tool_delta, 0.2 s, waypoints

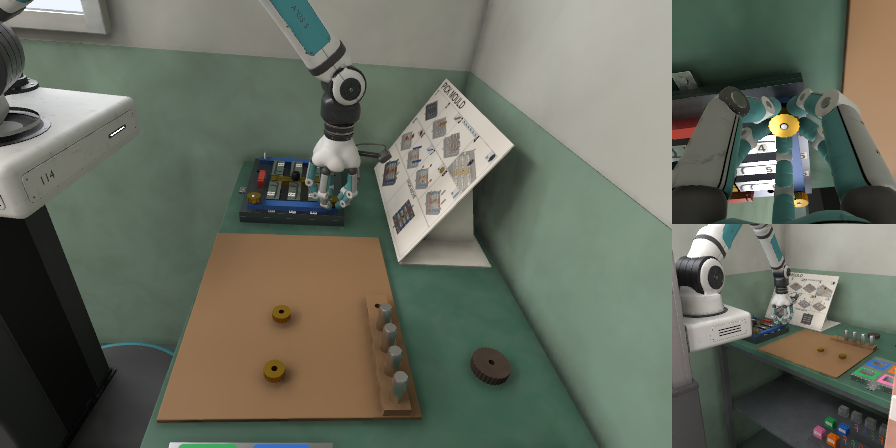R 26 447 753, -1 100 0, -87 -1 -49, 24, tips 0 -19 145, 18 -6 146, 12 17 146, -12 17 146, -19 -6 146. Base. Camera 502, 4 56 83, 100 -8 0

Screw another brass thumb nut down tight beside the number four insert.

R501500496500500498486t500501499i497502499m498497499r502497499l503502499 B500500500
